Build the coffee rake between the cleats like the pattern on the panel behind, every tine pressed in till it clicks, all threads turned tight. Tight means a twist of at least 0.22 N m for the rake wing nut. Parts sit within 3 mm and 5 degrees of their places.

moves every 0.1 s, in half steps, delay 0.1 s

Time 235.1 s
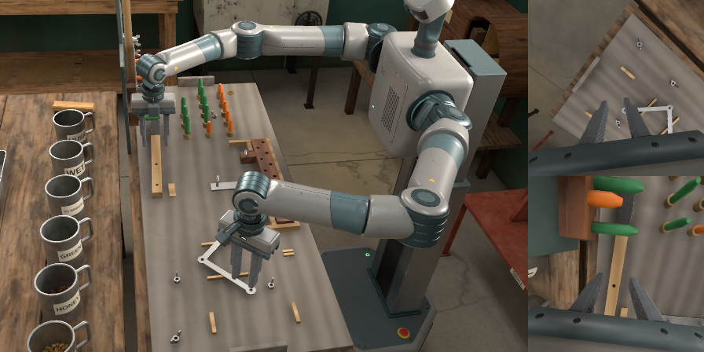C540 R437776614500600500599500517056e504706668 L511757467500600500413500550035e597692461

hold
R503528505
R503556509 L502496502
R502574511
R503572509
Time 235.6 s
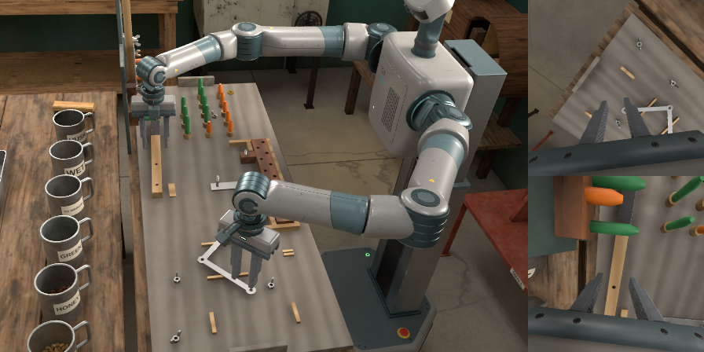C540 R437782615500600500599500517056e504711668 L511757467500600500413500550035e597692461

R501560504
R504552503
R504532503
hold
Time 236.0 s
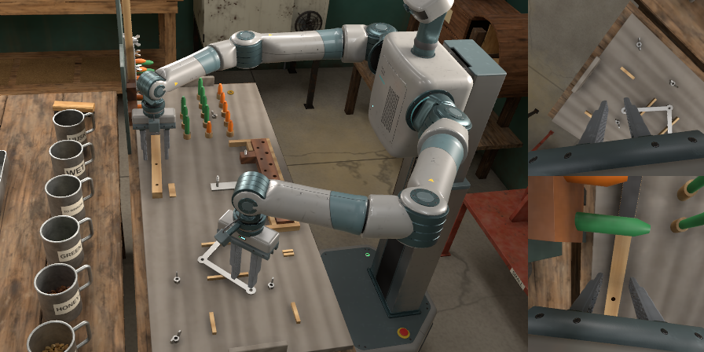C540 R436792615500600500599500517056e505716667 L511757467500600500413500550035e597692461

hold
R502498502500500500460
R502498502500500500460
R504498503500500500460
